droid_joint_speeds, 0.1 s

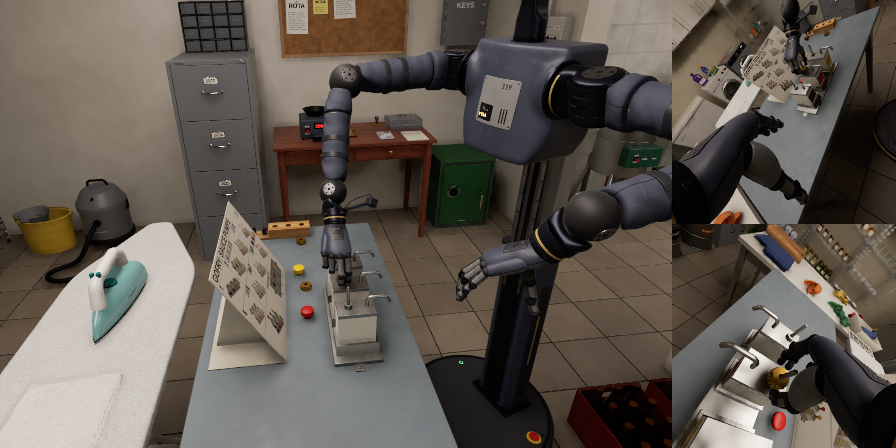R joints 90 13 -146 80 27 7 69, 530 -34 157, 1 1 -100, 34 94 1, 39, tips 16 20 124, 24 74 126, 6 74 125, -10 40 66, -21 39 60. L joints 74 91 -91 109 114 -46 -51, 419 381 327, 0 0 -100, -57 82 0, 96, tips 15 12 123, 21 -106 124, 4 -106 125, -13 -107 122, -28 -104 102. Torso joints 934. Base. Camera 934 839 807, -36 -81 -46, -91 41 -2

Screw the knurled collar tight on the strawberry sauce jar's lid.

[-0.22, -0.18, 0.12, -0.90, -1.21, 1.59, -0.13, 0.59, 0.000, 0.000, 0.000, 0.000, 0.000, 0.000, 0.000, 0.000, 0.000, 0.000, 0.000, 0.000, 0.000, 0.000, 0.000, 0.01, 0.00, 0.00, -0.01, 0.01, -0.01, -0.01, 0.00, 0.000, 0.000, 0.000, 0.000, 0.000, 0.000, 0.000, 0.000, 0.000, 0.000, 0.000, 0.000, 0.000, 0.000, 0.000, -0.005, 0.000, 0.000, 0.00]
